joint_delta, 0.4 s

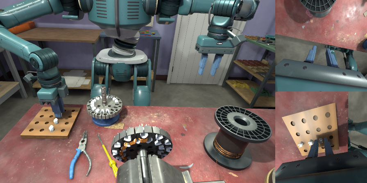R joints 64 51 -89 113 -113 79 153, 386 -202 40, 0 0 -100, -100 -2 0, 20. L joints 75 83 -73 128 -90 94 -136, 332 340 206, -1 1 -100, 0 -100 -1, 33. Torso joints 392. Base. Camera 844 77 432, -85 3 -53, 0 100 4

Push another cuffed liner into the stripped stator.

R500500500500500500500493 B500500500
